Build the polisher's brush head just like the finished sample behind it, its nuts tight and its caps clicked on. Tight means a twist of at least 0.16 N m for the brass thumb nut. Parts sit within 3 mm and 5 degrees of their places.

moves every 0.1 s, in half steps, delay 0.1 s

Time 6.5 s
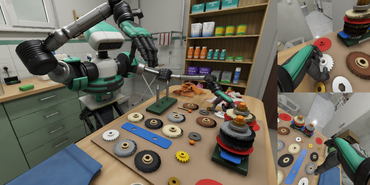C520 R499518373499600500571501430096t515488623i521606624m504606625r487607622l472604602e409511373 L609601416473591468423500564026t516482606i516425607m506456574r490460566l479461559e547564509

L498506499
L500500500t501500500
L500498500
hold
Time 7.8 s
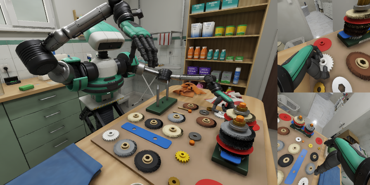C520 R499518373499600500571501430096t515488623i521606624m504606625r487607622l472604602e409511373 L609601416473591467423501564020t517478606i517430607m506456574r490460566l479461559e547565510

Li500504500
L500500500t501497500i501504500
Lt501496500i500500501
Li500499500
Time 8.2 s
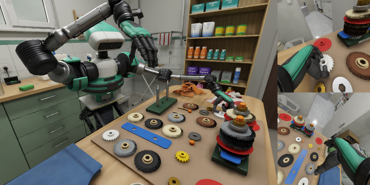C520 R499518373499600500571501430096t515488623i521606624m504606625r487607622l472604602e409511373 L610601416473591467423500564015t517475606i517433608m506456574r490460566l479461559e547564509

Lt499500500i500502500
Lt500498499i501506498m500500498r500500498l500500499
L500498500t500495498i501508497m500500497r500500497l501500497
L500488500t500493498i501508497m500500497r500500497
L497474501t500492498i501508497m500500497r500500497l501499497
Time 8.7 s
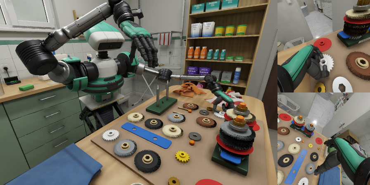C520 R500518373499600501571501430096t515488623i521606624m504606625r487607622l472604602e409511373 L610600416473591468423500564014t517475607i517434607m506456572r490460563l479461557e547564509

L492454507t500493498m500500497r500500497
L483444514500502500500t501496498i501505498m500500497r500500497l500500498
L469446524500510500500i501504498m500500497r500500497l500500498
L453454531500522500500t500496498i501505498m500500497l500500498
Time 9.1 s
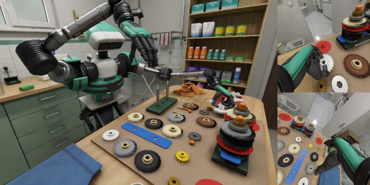C520 R499518373499600501571501430096t515488623i521606624m504606625r487607622l472604602e409511373 L606590418472591468425500566014t518474607i517434608m506456568r490460560l479460554e548562514

L440454542500528500500t500495498i501506498m500500497r500499498l500499498
L429448550500532500500i501507498m500500497r500499498
L423446556502532501500t500494497i501508497l500499499
L421444557502532501500t500493497i501509496m500499498r500499499l500499499e496482562
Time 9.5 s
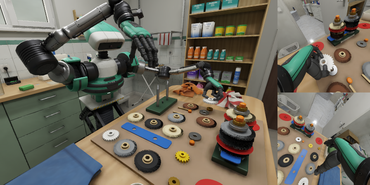C520 R500518373499600501571501430096t515488623i521606624m504606625r487607622l472604602e409511373 L592580428467591474440501580014t518474607i517434608m506456564r490459558l478459552e548561526

L422446555502532501500r500499499e495478559
L422444555501532503500l500499499
L420446554501534503500r500499499
L422446555499534502500
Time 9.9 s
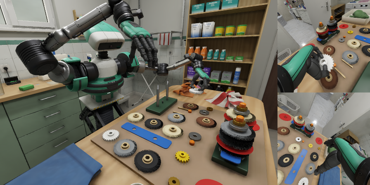C520 R500518373499600501571501430096t515488623i521606624m504606625r487607622l472604602e409511373 L575568440462591483460500591014t518474607i517434608m506455563r490458557l478458551e546557538

L422446555500532500500
L423446553502532501500r499499499
L427450549501530503500
L437456543501526503500
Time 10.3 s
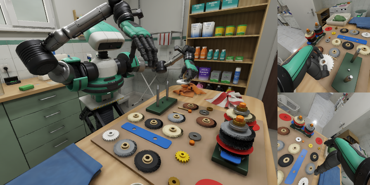C520 R499518373499600501571501430096t515488623i521606624m504606625r487607622l472604602e409511373 L559557451460591491480501598014t518474607i517434608m506455563r490457556l478458551e544553546

L455468532501520503500
L472478521502514501500
L485488510
hold
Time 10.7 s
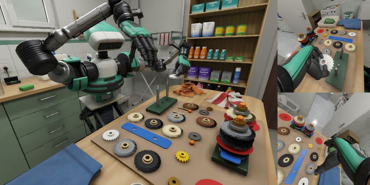C520 R499518373499600501571501430096t515488623i521606624m504606625r487607622l472604602e409511373 L552552456459591496490500600014t518474607i517434608m506455563r490457556l478458551e543551549

L500498500499500502500
hold
L499500502
L491502504
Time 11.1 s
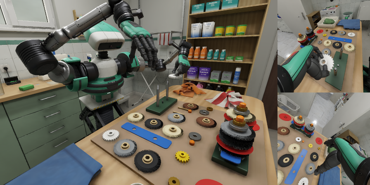C520 R500518373499600500571501430096t515488623i521606624m504606625r487607622l472604602e409511373 L552552456458591496490500600014t518474607i517434608m506455563r490457556l478458551e543551549

L484506509500502500500
L470510518500504500500
L460516523500504500500
L461518522500504500500
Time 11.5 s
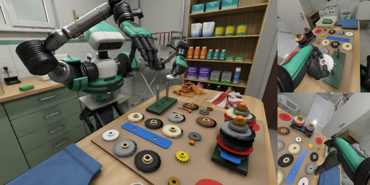C520 R500518373499600501571501430096t515488623i521606624m504606625r487607622l472604602e410511373 L547555459458591496492500600014t518474607i517434608m506455563r490457556l478458551e540548556

L470520518
L484524509
L494528503
L500528500
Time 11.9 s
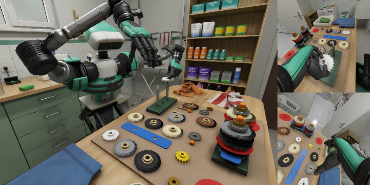C520 R499518373499600501571501430096t515488623i521606624m504606625r487607622l472604602e409511373 L543560461458591497493500600014t518474607i517434608m506455563r490457556l478458551e535542562

L500528500
L500528500
L500526500
L500528500
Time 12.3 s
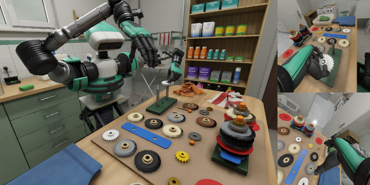C520 R499518373499600500571501430096t515488623i521606624m504606625r487607622l472604602e410511373 L543566462458591497493500600014t518474607i517434608m506455563r490457556l478458551e534541564

L500532500t499493497i502509496
L499542497499500502500
L497550496
L497560496
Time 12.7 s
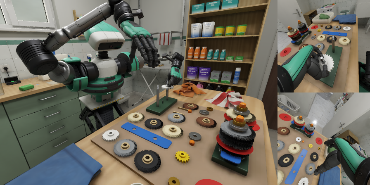C520 R500518373499600500571501430096t515488623i521606624m504606625r487607622l472604602e410511373 L543574462458591497493501600015t517475607i518435608m506455563r490457556l478458551e533539565

L497566496
L497566496
L497560496
L497548496
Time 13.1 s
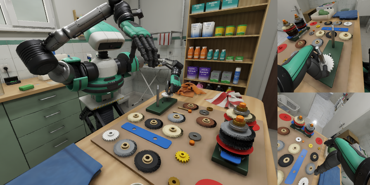C520 R500518373499600500571501430096t515488623i521606624m504606625r487607622l472604602e410511373 L543586462458591497493500600015t517475607i518435608m506455563r490457556l478458551e533539565

L497534496
L497524496
L497516496t500494497i501506497
L497510496t500498499i500502499
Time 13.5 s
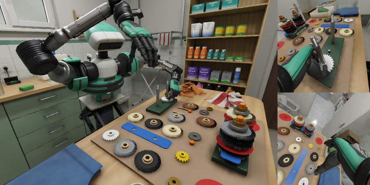C520 R500518373499600500571501430096t515488623i521606624m504606625r487607622l472604602e409511373 L543594462458591497493500600015t517475607i518435608m506455563r490457556l478458551e533540565

L497504496t500501500i500499500
Lt500502500
Lt500503500i500498500
Li500497500
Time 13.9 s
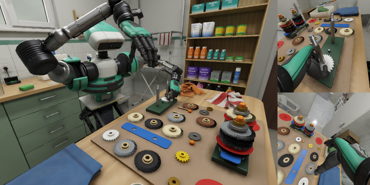C520 R499518373499600500571501430096t515488623i521606624m504606625r487607622l472604602e409511373 L543594462458591497493501600017t517477607i518433608m506455563r490457556l478458551e533541565

Lt499505500i499493500m500500502r500501501l500501501
Lt499505500m500501505r500501502l500500503
Ri499500500m500496500 Lm500500506r500502506l500501504
Ri497500500m500476497r500484501l500495502 Lt499502500m500500506r500501504l501502506
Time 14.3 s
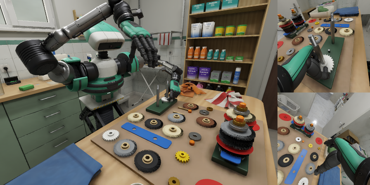C520 R499518373499600500571501430096t515488623i521606624m504605625r487607622l472604602e409511373 L543594461458591497493500600026t517482607i517427608m506456568r490459559l478459553e533541565

Ri496500500m501450480r500456492l502471507 Lt499501499m500500506
Ri495500500m502446456r502438465l506442491 Lr500500502l501500502
Rm502466457r503453448l507442463 Lt499500499l500500502
Rm501488474l505468455 Lt500499500m500500501r500500502
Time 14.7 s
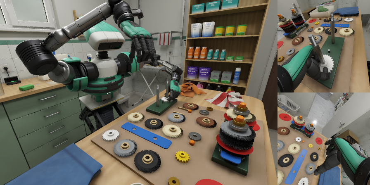C520 R499518373499600500571501430073t515488623i516605624m506546586r489542589l478545593e409511373 L543594461458591497493501600026t516482606i517426608m506456573r490459562l478460558e533541565

Rr501497481l501493468 Lt501499500r500500502l501501502
Rm500499495l500500490 Lt501498500r500500502
Rr500501495l500500495 Lr500500502
Rr500501496l500501497 Lr500500502
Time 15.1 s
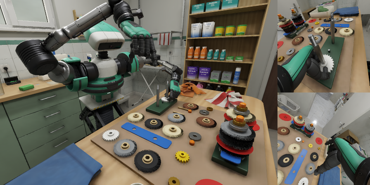C520 R499518373499600500571501430072t515488623i515605624m506544575r490540569l479538562e410511373 L543594461458591497493501600024t517481606i517426608m506456574r490460565l479461560e533541565

Rr500500498
Rr500500499
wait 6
L500488500
L500474500
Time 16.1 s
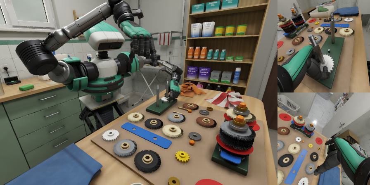C520 R500518373499600500571501430072t515488623i515605624m506544574r490540566l478539559e409511373 L543594461458591497493501600024t517480606i517426608m506456574r490460566l479461560e533541565

L500450500
L499428502
L499410502
L499402502
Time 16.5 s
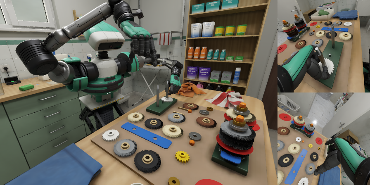C520 R499518373499600500571501430072t515488623i515605624m506544574r490540566l478539559e410511373 L543579461458591496493501600024t517480606i517426608m506456574r490460566l479461560e533538565

L503398499
L509398496
L532408488e543562439
L556420478e554562411
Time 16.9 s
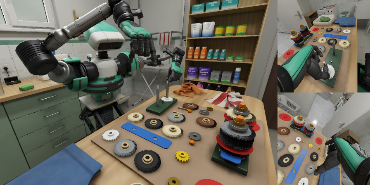C520 R499518373499600500571501430072t515488623i515605624m506544574r490540566l478539559e409511373 L546558460458591496493501600024t517480606i517426608m506456574r490460566l479461560e537546559

L569430470
L576438466
L582446463
L586456461
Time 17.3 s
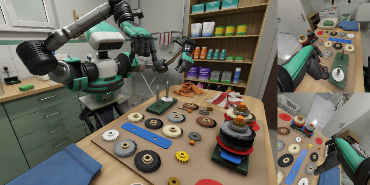C520 R500518373499600500571501430072t515488623i515605624m506544574r490540566l478539559e410511373 L559546455457590497493501600024t517480606i517426608m506456574r490460566l479461560e545552543

L591472459
L594490458499500497500
L583510461
L565526470
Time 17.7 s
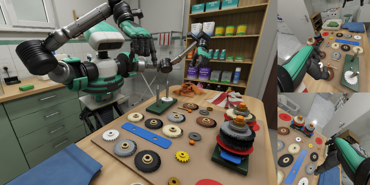C520 R500518373499600500571501430072t515488623i515605624m506544574r490540566l478539559e410511373 L579542445457590497494500600024t517480606i517426608m506456574r490460566l479461560e551546518

L537532482
L516528493
L504518500
hold
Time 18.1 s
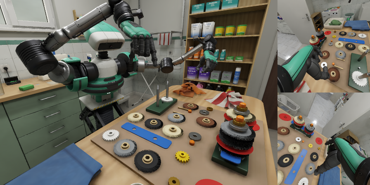C520 R499518373499600500571501430072t515488623i515605624m506544574r490540566l478539559e410511373 L584547443457590497494500600024t517480606i517426608m506456574r490460566l479461560e551546515

hold
hold
hold
R503502504503500499500 L500500500
R504504509507498495500
